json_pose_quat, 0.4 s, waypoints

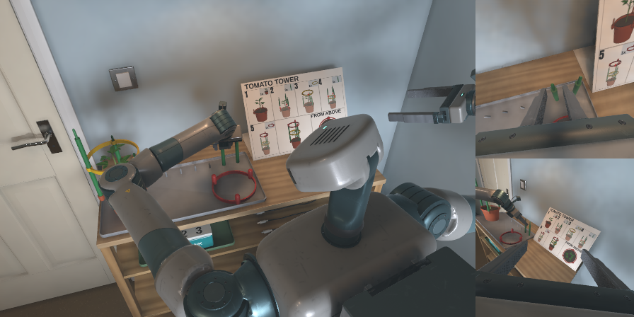R 356 -480 343, 86 34 -37, 39 -92 8, 128. L 739 -59 102, 59 -21 -78, -32 -95 0, 38. Base. Camera -229 316 881, 71 -32 -63, -44 -89 -5
{"right": {"position": [0.356, -0.480, 0.343], "rotation": [0.082, -0.805, -0.188, -0.556], "gripper": 0.128}, "left": {"position": [0.739, -0.059, 0.102], "rotation": [0.057, 0.931, -0.154, 0.325], "gripper": 0.038}, "base": [0.000, 0.000, 0.000]}

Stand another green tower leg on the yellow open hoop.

{"right": {"rotation": [0.082, -0.805, -0.189, -0.556]}, "left": {"position": [0.744, -0.060, 0.094], "rotation": [0.057, 0.930, -0.154, 0.330]}}
